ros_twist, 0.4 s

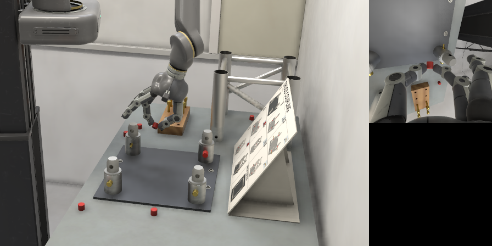R 338 9 128, -29 15 -94, -91 27 32, 13, tips 0 -21 176, 30 95 176, 0 15 178, -30 95 176. Base. Camera 238 -1446 775, 12 91 -41, 99 -11 4

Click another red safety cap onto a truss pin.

twist: {linear: {x: -0.074, y: -0.121, z: -0.024}, angular: {x: -0.67, y: 0.18, z: 0.20}}
gripper: {position: 0.000}
thumb: {thumb_x: 0.000, thumb_y: 0.000, thumb_z: 0.000}
index: {index_x: 0.000, index_y: 0.000, index_z: 0.000}
middle: {middle_x: 0.000, middle_y: 0.000, middle_z: 0.000}
ring: {ring_x: 0.000, ring_y: 0.000, ring_z: 0.000}
cmd_vel: {linear: {x: 0.000, y: 0.000}, angular: {z: 0.000}}
